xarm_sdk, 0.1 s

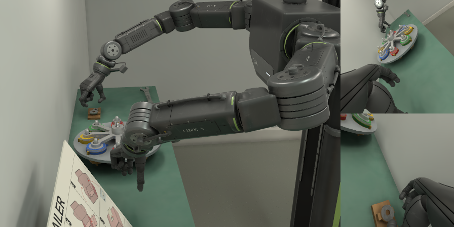R 618 -310 823, 0 0 -100, 81 59 0, 27, tips 13 12 91, 13 67 92, 5 36 63, -8 34 55, -18 33 50. L 507 281 878, 0 0 -100, -34 94 0, 62, tips 13 -2 105, 20 -77 106, 5 -77 105, -9 -34 55, -18 -33 50. Base. Camera 539 1175 1419, -12 -91 -39, -99 13 1
right.set_servo_cartesian([617.5, -309.8, 822.5, -179.9, 0.1, 126.3])
right.set_gripper_position(280)
right.move_thumb(12.8, 12.2, 90.6)
right.move_index(13.0, 66.5, 91.5)
right.move_middle(5.1, 36.2, 62.6)
right.move_ring(-7.9, 33.7, 55.2)
right.move_little(-18.1, 32.9, 49.7)
left.set_servo_cartesian([506.7, 280.9, 877.7, 179.7, -0.1, -160.0])
left.set_gripper_position(657)
left.move_thumb(13.0, -1.8, 104.7)
left.move_index(20.1, -76.7, 105.7)
left.move_middle(5.2, -76.8, 105.3)
left.move_ring(-8.6, -34.3, 55.5)
left.move_little(-17.7, -32.8, 49.9)
base.move(0.0, 0.0, 0.0)

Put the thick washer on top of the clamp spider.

right.set_servo_cartesian([616.4, -309.5, 802.2, -180.0, 0.1, 126.3])
right.set_gripper_position(283)
right.move_thumb(12.8, 12.1, 90.6)
right.move_index(12.6, 66.8, 91.4)
right.move_middle(5.2, 36.4, 63.1)
right.move_ring(-7.9, 33.9, 55.1)
right.move_little(-18.1, 32.9, 49.8)
left.set_servo_cartesian([506.9, 280.9, 877.7, 179.8, -0.1, -160.0])
left.set_gripper_position(660)
left.move_thumb(13.0, -2.0, 104.7)
left.move_index(20.2, -76.6, 105.8)
left.move_middle(5.2, -77.3, 105.7)
left.move_ring(-8.7, -34.2, 54.8)
left.move_little(-18.2, -33.1, 49.1)
